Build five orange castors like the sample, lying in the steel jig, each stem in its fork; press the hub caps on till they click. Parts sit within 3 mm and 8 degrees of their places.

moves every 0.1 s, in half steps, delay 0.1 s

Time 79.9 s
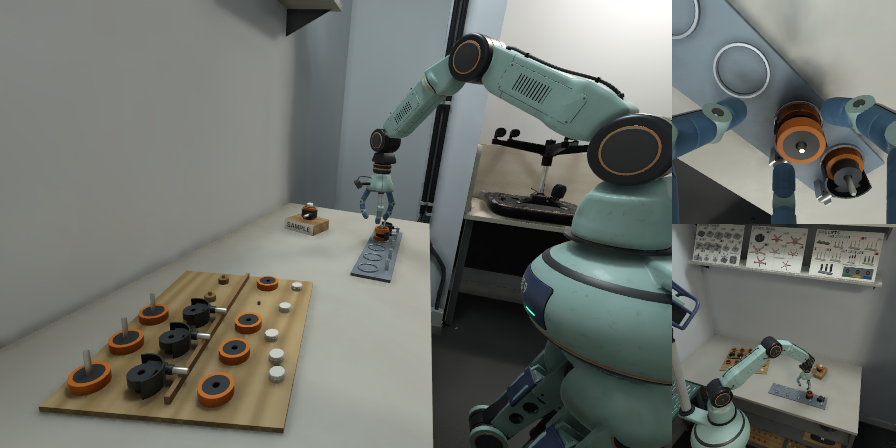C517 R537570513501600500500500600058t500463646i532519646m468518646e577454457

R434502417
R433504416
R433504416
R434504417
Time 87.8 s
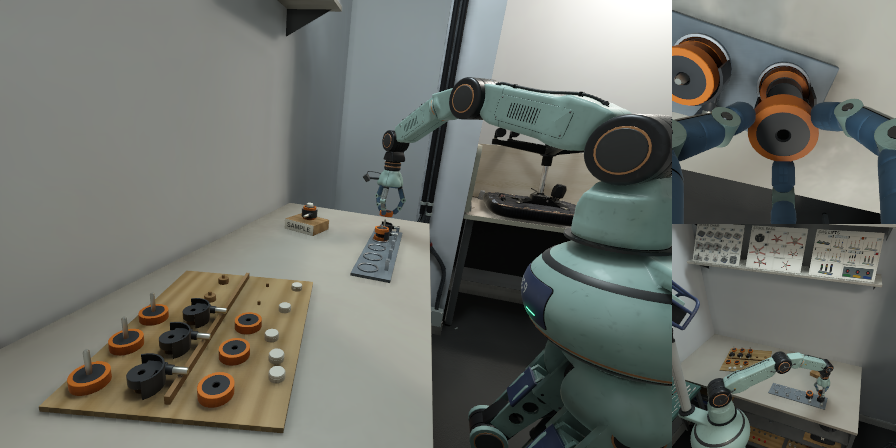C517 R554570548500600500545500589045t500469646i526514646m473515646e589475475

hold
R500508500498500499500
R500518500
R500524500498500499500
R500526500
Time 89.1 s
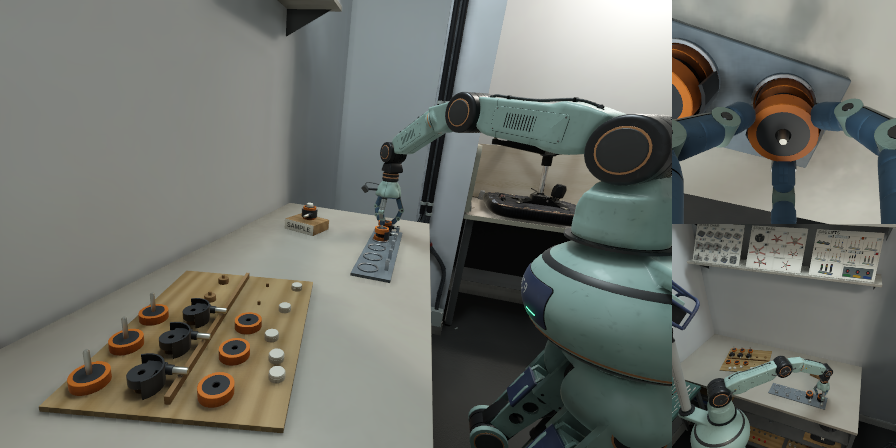C517 R554580548501600499546501589045t500469646i526514646m474515646e588484477

Rt500501500i499500500m500499500
Rt500498500i502501500m498501500
R500498500t500496500i503502500m496502500
R500494500t500493500i506504500m494504500
R500486500i506504500
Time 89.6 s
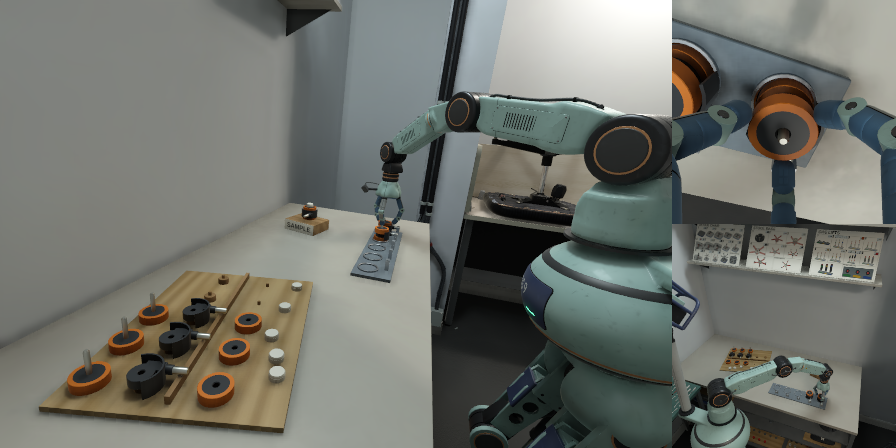C517 R554579548501600499546501589053t500464646i529517646m470517646e588483477

R500474500
R500468500t500499500
R500478500
R500492500
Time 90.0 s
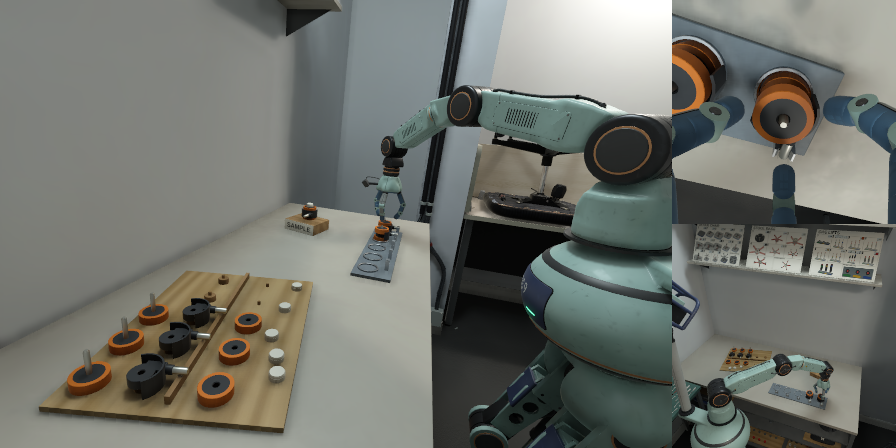C517 R554574548500600499546501589062t500461646i534519646m466519646e589479476

hold
hold
R500488500t500511500i490494500m510494500
R497474493t500512500
R484472466t500511500i490494500m510494500
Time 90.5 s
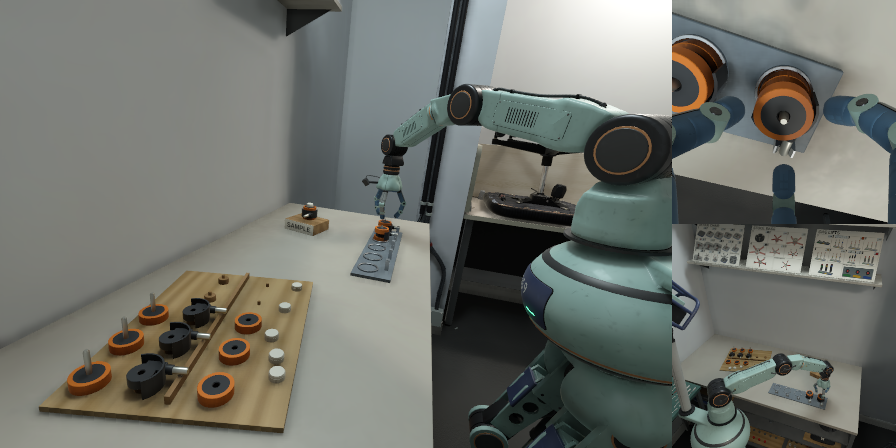C517 R554572548501600499546501589052t500467647i530517646m470517647e589477475

R467480436500498500500t500502499i497498499m504498499
R456488417500496500500t500506498i492496497m508496497
R454496406498492499500t500502500i498499500m502499500
R453500403498492499500t500506499i494497498m506497498
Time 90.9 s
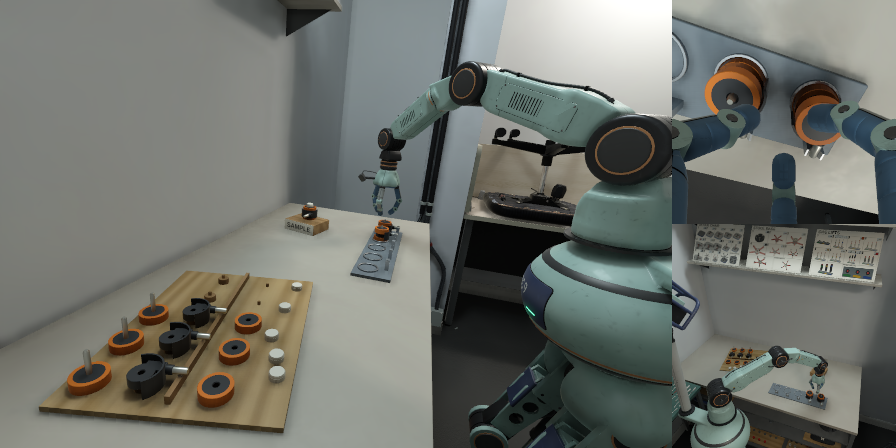C517 R547569533500600499543500590033t500475645i521512645m479512645e583462467

R452502405500492500500t500507498i491495497m509495497
R453504407500492500500t500498501i502501501m498501501
R452506405498492499500
R452506405498492499500
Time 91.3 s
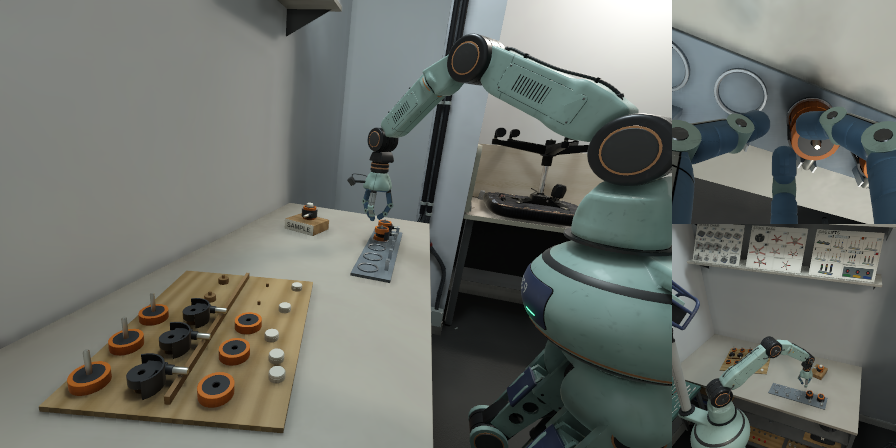C517 R536569512501600500538500593025t500478645i517510644m483510645e576454456

R452504405499492502500
R452504405499492502500
R452504405500490500500
R454504406500490500500
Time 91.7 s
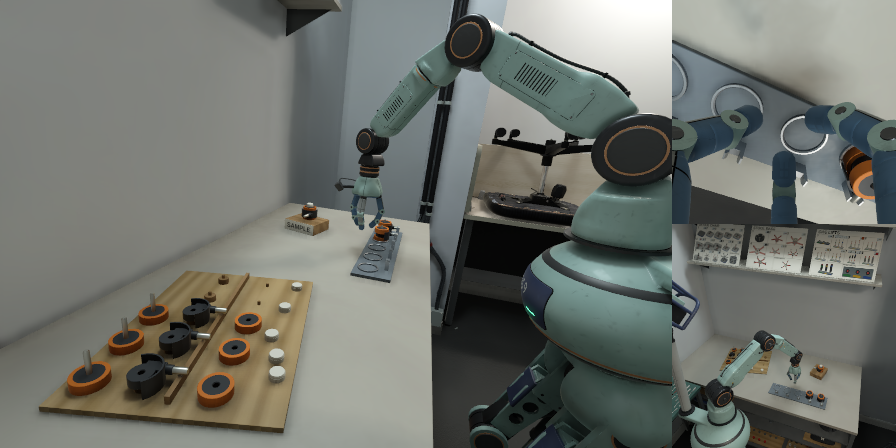C517 R527570494501600500532500595034t500475646i522513646m479512646e572450448

R454504406497492501500
R452504405499492502500
R454504406500492500500
R452506405500492500500
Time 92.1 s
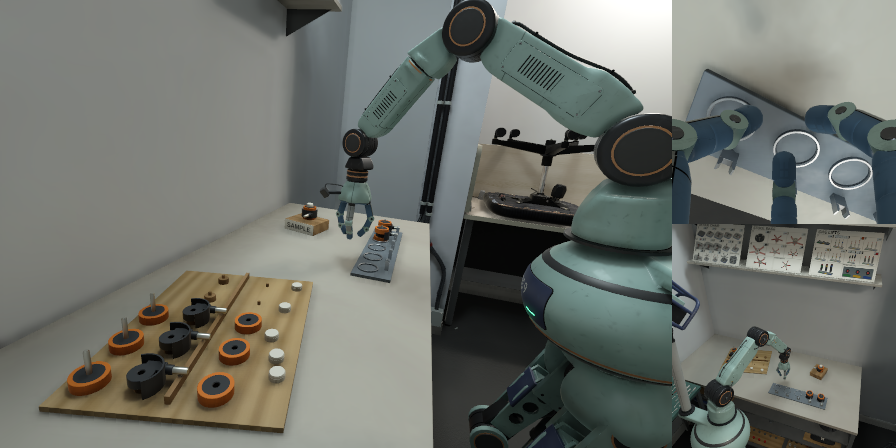C517 R515571470500600500525500597034t500475646i522513646m479512646e564447435

R452506405499492502500
R454504406497492501500
R453504407498492499500
R452506405500492500500
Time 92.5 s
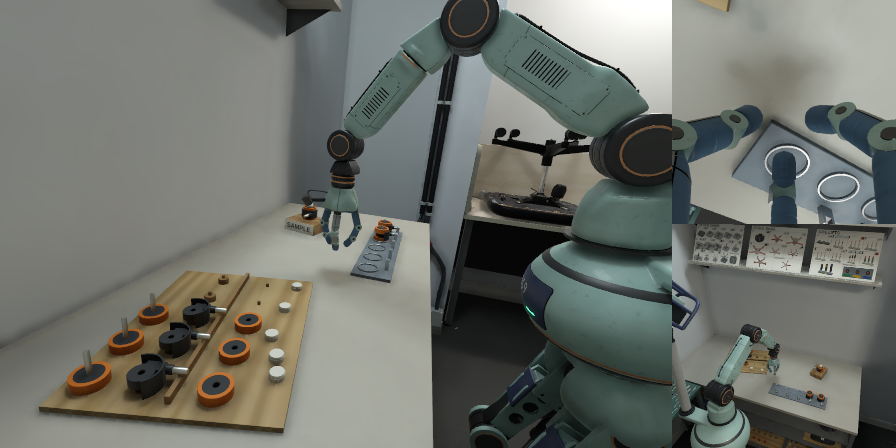C517 R505572449501600500519500598034t500475646i522513646m479512646e558448424

R452506405499492502500
R452504405499492502500
R452504405500490500500
R454506406500490500500
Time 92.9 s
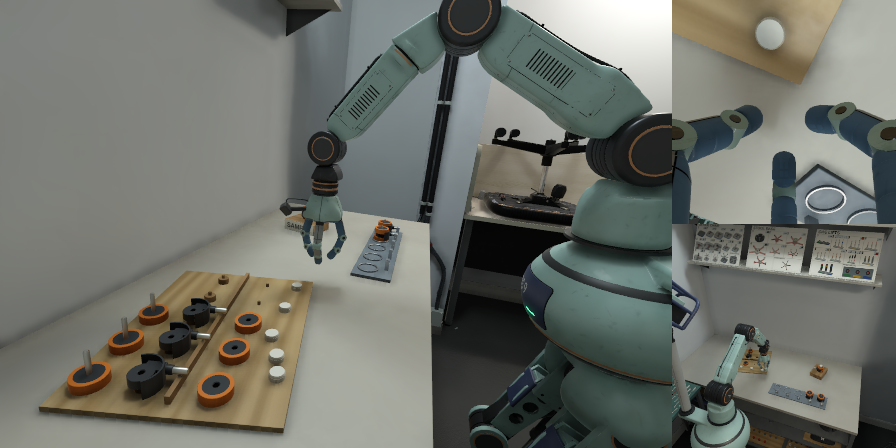C517 R494573428500600500513500599034t500475646i522513646m479512646e553451412

R453506407499492502500
R455504411499492502500
R460504422499494502500
R470504443499496502500
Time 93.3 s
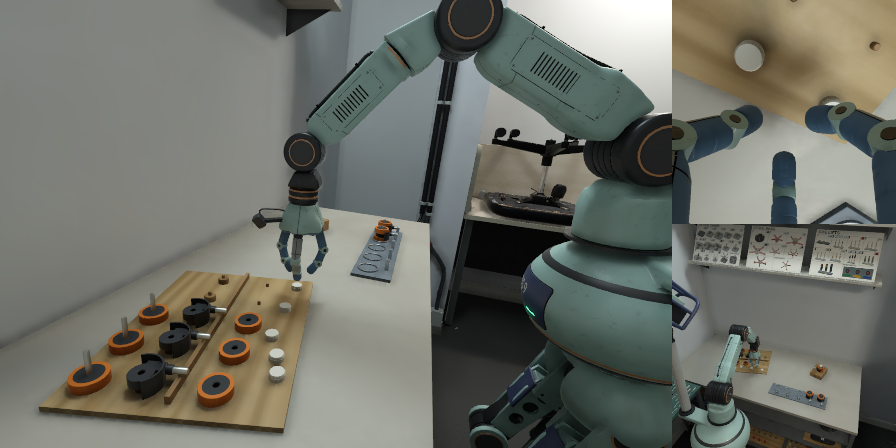C517 R484575408500600500506500600034t500475646i522513646m479512646e548456402

R482502465
R492500483500498500500
hold
hold
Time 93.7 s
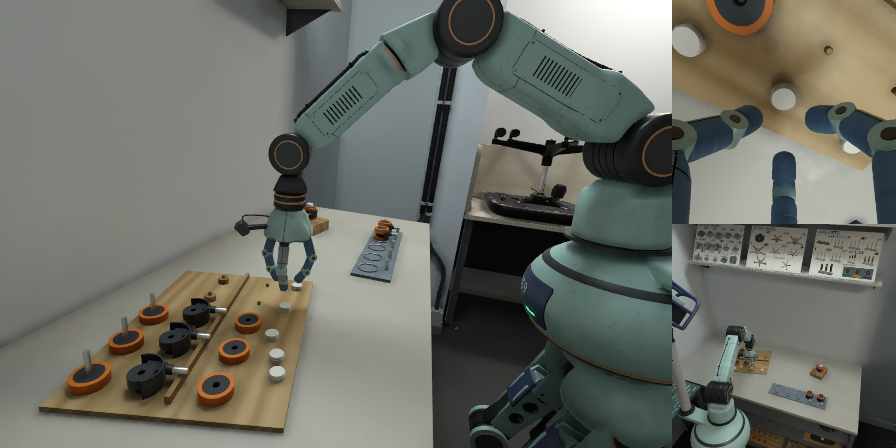C517 R480575401500600500504500600034t500475646i522513646m479512646e547457399

hold
R499508502
R500520500
R498538499
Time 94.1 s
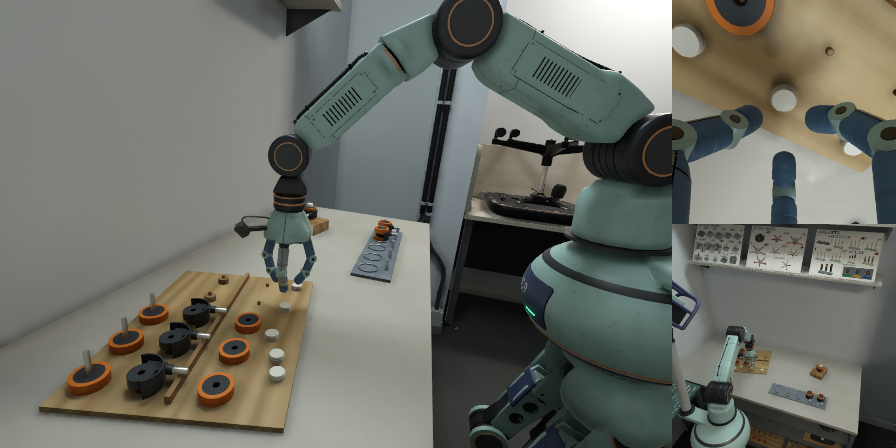C517 R481577401500600500504500600034t500475646i522513646m479512646e547459399

R498548499
R500548500
R500540500
R500530500
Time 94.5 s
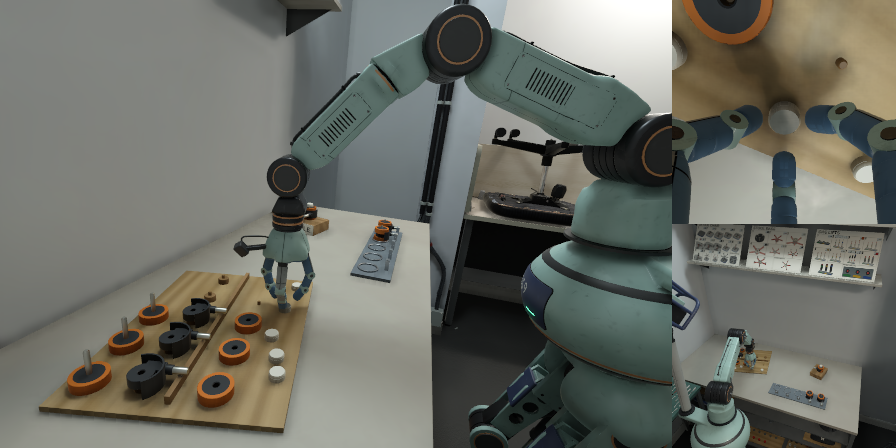C517 R480587401500600500504500600034t500475646i522513646m479512646e544466399

R500522500
R500512500
hold
hold
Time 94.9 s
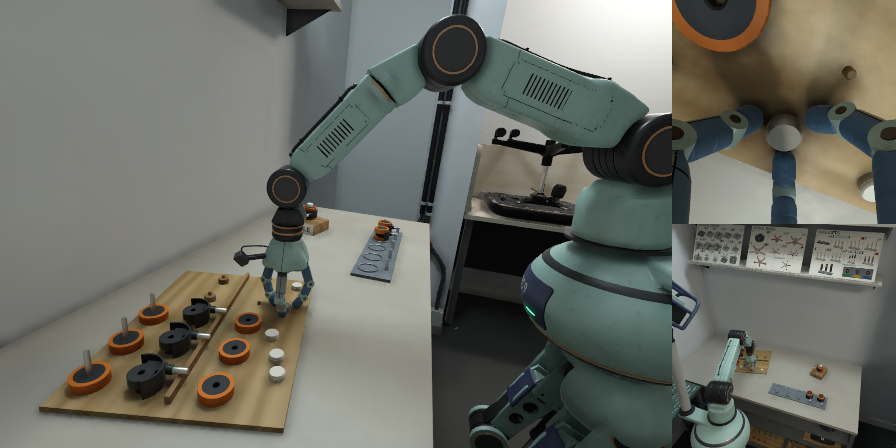C517 R480590401500600500504500600034t500475646i522513646m479512646e543468399

Rt500511500i491495500m509495500
hold
Rt500507500i496497500m504498500
Rt500503498i496498498m504498498
Rt500505497i493496496m507496496
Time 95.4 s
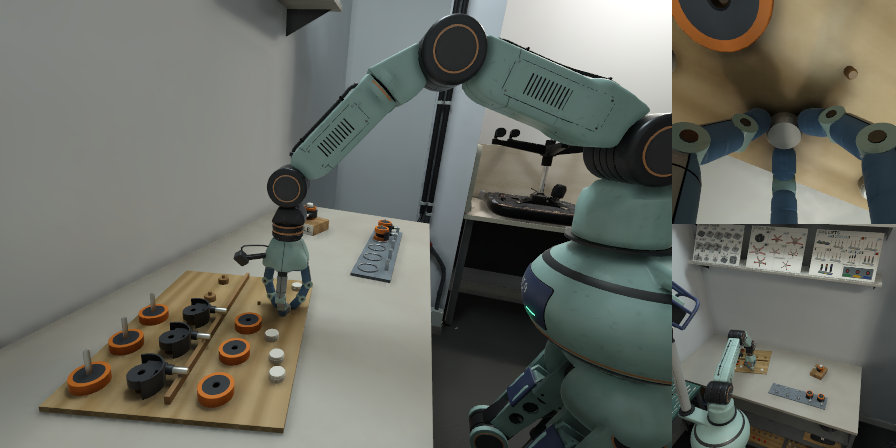C517 R480590401500600500504500600023t500480647i517510647m483510647e543468399

Rt500505497
R502496504i494497497
R505484508
R513474525
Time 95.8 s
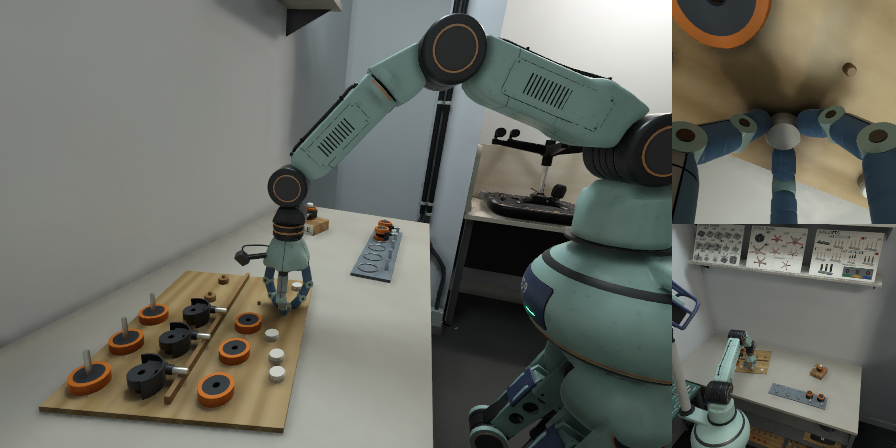C517 R481589402500600500504500600022t500481646i516509646m484509646e543467399

R527472553500502500500
R539476575500506500500
R548480588500510500500
R550484592500510500500
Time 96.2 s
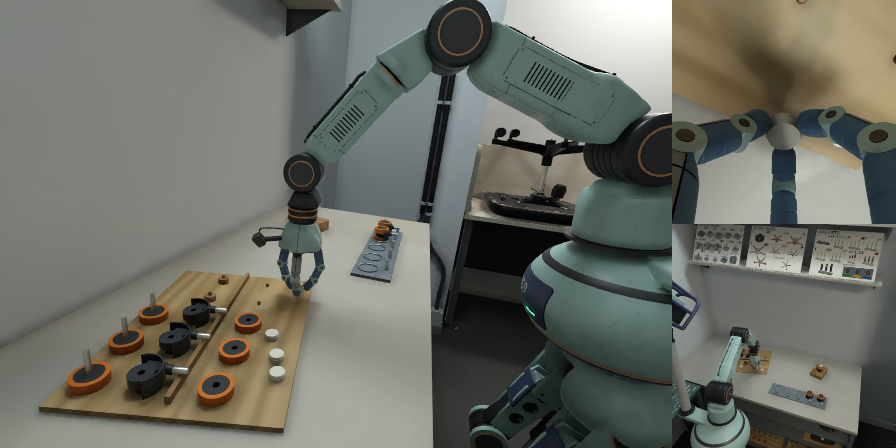C517 R489583417500600500509500600022t500481646i516509646m484509646e548458408

R551484595500510500500
R551486595501512498500
R551488595501512498500
R551488595501510498500
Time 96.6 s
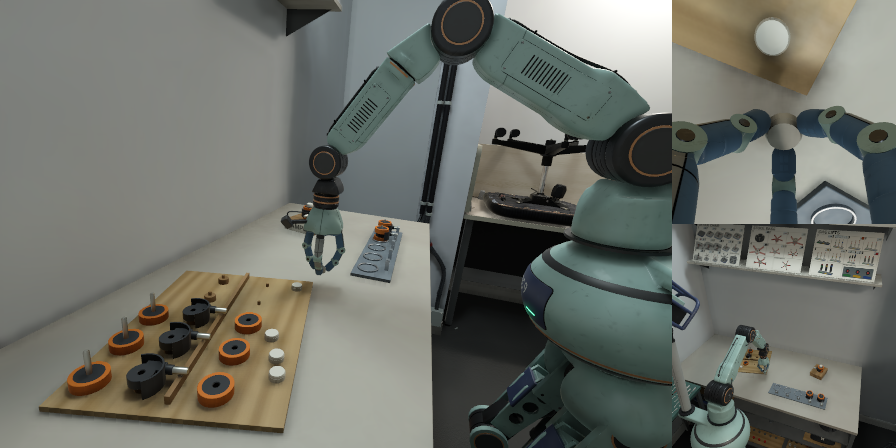C517 R500580438500600500517500599022t500481646i516509646m484509646e554452420

R552486593501510498500
R550486592500512500500
R552488593500512500500
R551488595501510498500
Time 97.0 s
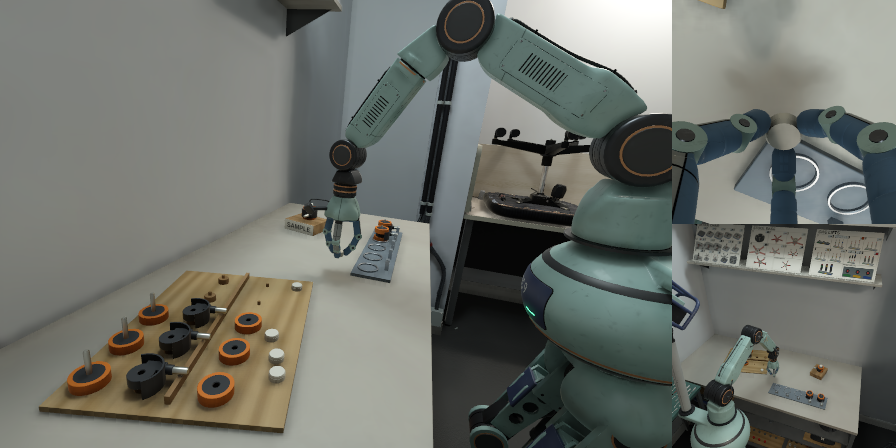C517 R512577459499600500525500597022t500481646i516509646m484509646e561449431

R549488594501510498500
R551486595500512500500
R550486592500512500500
R551488595501510498500
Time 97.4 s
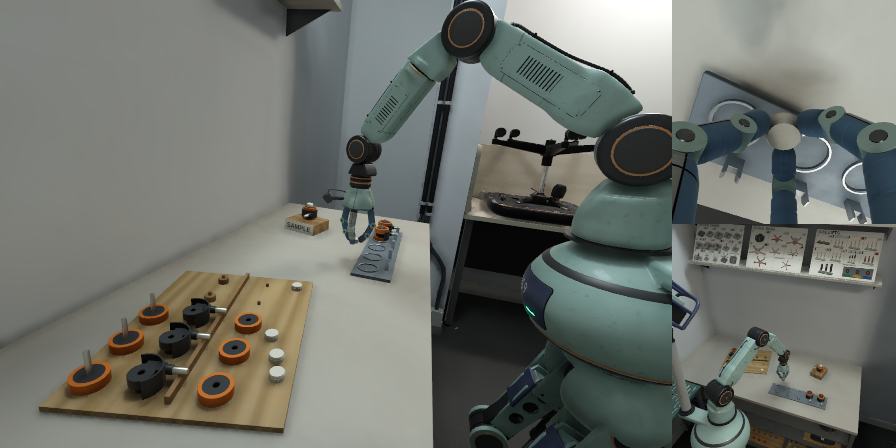C517 R523574480500600499534501594022t500481646i516509646m484509646e568448442

R550488592501510498500
R551488595501512498500
R549488594502512501500
R550488592502510501500
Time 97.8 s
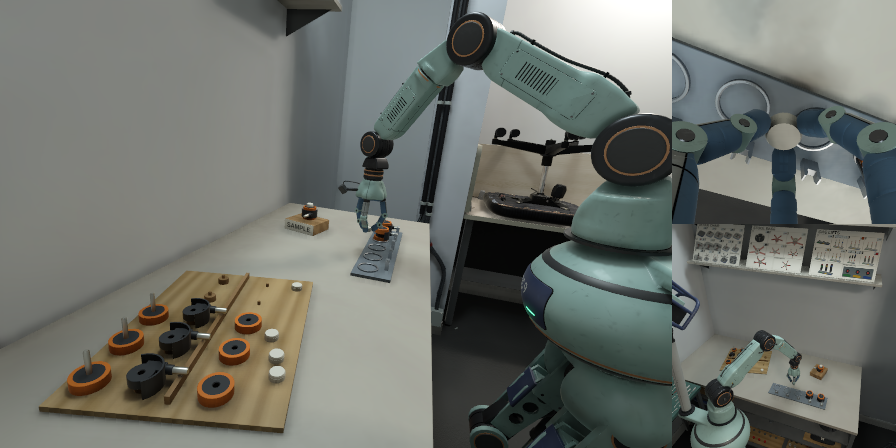C517 R534571500500600500541501591022t500481646i516509646m484509646e575450452

R552488593501510498500
R548492591501510498500
R544494586500508500500
R536498569
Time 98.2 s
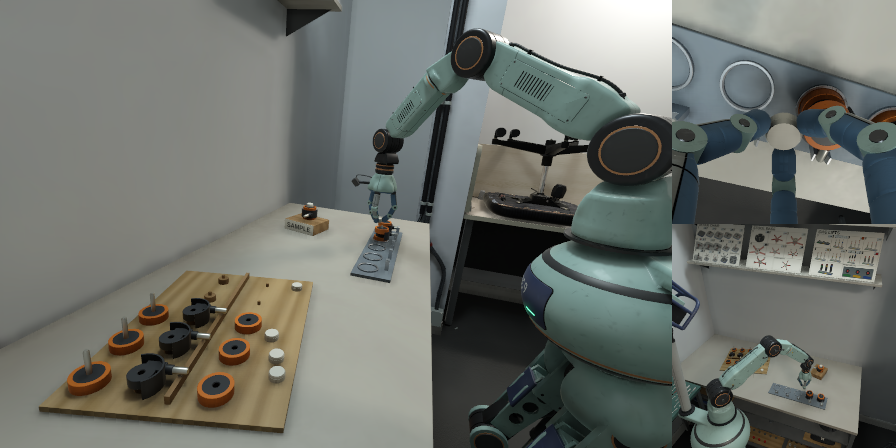C517 R544569518500600500547500588022t500481646i516509646m484509646e580453459

R524502544503502499500
R514504523
hold
R500502500500500500500
